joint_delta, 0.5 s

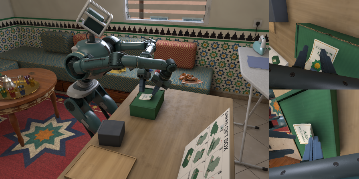R joints 108 10 -124 52 -44 101 -59, 513 -125 114, -44 -3 -90, 90 3 -44, 0. L joints 94 13 -89 95 94 -56 82, 437 -132 123, 9 -56 -82, 2 82 -57, 31. Torso joints 288. Base. Camera 826 -1188 725, -34 82 -47, 93 37 -2

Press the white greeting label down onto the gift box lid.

R500500500500500499500500 L491493495492491507499500 B500500500
